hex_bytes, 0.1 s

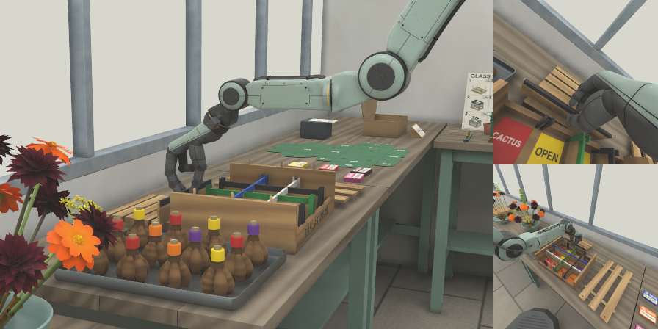R -140 382 1603, 0 100 0, -91 0 41, 18, tips 19 38 149, 31 75 150, 8 75 150, -13 48 80. Base. Camera 467, 0 20 98, 100 -1 0

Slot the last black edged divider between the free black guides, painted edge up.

8047FC81A800800800D6F800800800800800800800800800800800800800800800
